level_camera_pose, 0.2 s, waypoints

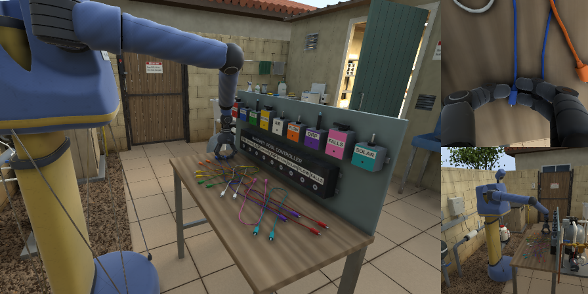R 42 548 1332, 0 100 0, -99 0 -17, 9, tips 0 -19 159, 15 11 160, -15 14 160. Base. Camera 550, 1 33 94, 100 -2 0
R510637583500600500401500483009t500500500i500500500m500500500 B500500500

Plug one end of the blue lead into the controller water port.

Rt500499500i500495500m500501500
